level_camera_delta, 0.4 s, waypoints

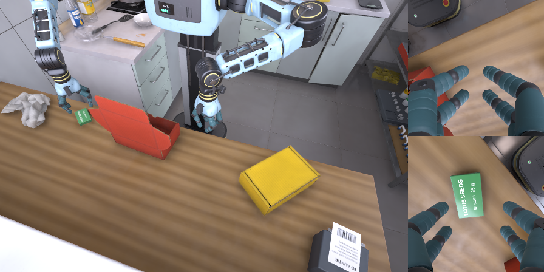R -523 647 668, 1 100 0, 88 -1 47, 67, tips 18 -42 131, 19 41 131, -19 42 131, -19 -42 131. L 18 593 518, 0 100 0, 76 0 -65, 17, tips 18 17 131, 19 -17 131, -19 -17 131, -19 17 131. Base. Camera 730, 1 79 62, 100 -1 0

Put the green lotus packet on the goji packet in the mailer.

R484508504500490501502t500499500i500500500m500500500r500500500 L501500500t500500500i500500500m500500500r500500500 B500500500
